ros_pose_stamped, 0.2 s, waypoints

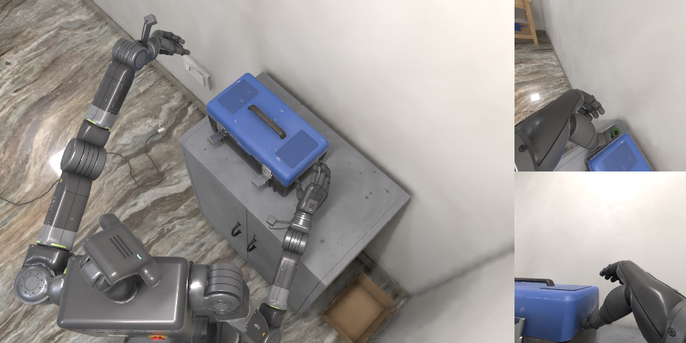R 401 -468 174, 95 0 -33, 28 -52 81, 91, tips 17 -6 125, 21 100 126, 4 100 125, -13 101 122, -28 99 105. L 719 -74 385, 22 -77 -60, -86 -44 26, 34, tips 15 -23 125, 21 -71 125, 4 -72 125, -12 -72 121, -27 -74 109. Camera -178 -299 1465, 41 -1 -91, 1 -100 1
right_pose: {position: {x: 0.4011, y: -0.4679, z: 0.1740}, orientation: {x: 0.709, y: 0.400, z: 0.507, w: 0.283}}
right_gripper: {position: 0.0907}
right_thumb: {thumb_x: 0.0168, thumb_y: -0.0057, thumb_z: 0.1248}
right_index: {index_x: 0.0206, index_y: 0.1000, index_z: 0.1256}
right_middle: {middle_x: 0.0038, middle_y: 0.1000, middle_z: 0.1253}
right_ring: {ring_x: -0.0125, ring_y: 0.1010, ring_z: 0.1217}
right_little: {little_x: -0.0276, little_y: 0.0987, little_z: 0.1053}
left_pose: {position: {x: 0.7192, y: -0.0742, z: 0.3847}, orientation: {x: 0.793, y: -0.417, z: 0.306, w: 0.322}}
left_gripper: {position: 0.0339}
left_thumb: {thumb_x: 0.0145, thumb_y: -0.0228, thumb_z: 0.1246}
left_index: {index_x: 0.0209, index_y: -0.0714, index_z: 0.1253}
left_middle: {middle_x: 0.0037, middle_y: -0.0718, middle_z: 0.1250}
left_ring: {ring_x: -0.0125, ring_y: -0.0719, ring_z: 0.1215}
left_little: {little_x: -0.0275, little_y: -0.0741, little_z: 0.1089}

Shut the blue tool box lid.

right_pose: {position: {x: 0.3981, y: -0.4713, z: 0.1714}, orientation: {x: 0.708, y: 0.401, z: 0.506, w: 0.286}}
right_gripper: {position: 0.0888}
right_thumb: {thumb_x: 0.0180, thumb_y: -0.0037, thumb_z: 0.1253}
right_middle: {middle_x: 0.0039, middle_y: 0.1002, middle_z: 0.1253}
right_ring: {ring_x: -0.0125, ring_y: 0.1004, ring_z: 0.1216}
right_little: {little_x: -0.0279, little_y: 0.0998, little_z: 0.1049}
left_pose: {position: {x: 0.7189, y: -0.0751, z: 0.3847}, orientation: {x: 0.793, y: -0.417, z: 0.306, w: 0.322}}
left_gripper: {position: 0.0337}
left_thumb: {thumb_x: 0.0147, thumb_y: -0.0228, thumb_z: 0.1246}
left_index: {index_x: 0.0209, index_y: -0.0719, index_z: 0.1254}
left_middle: {middle_x: 0.0037, middle_y: -0.0719, middle_z: 0.1249}
left_ring: {ring_x: -0.0130, ring_y: -0.0722, ring_z: 0.1215}
left_little: {little_x: -0.0272, little_y: -0.0743, little_z: 0.1087}
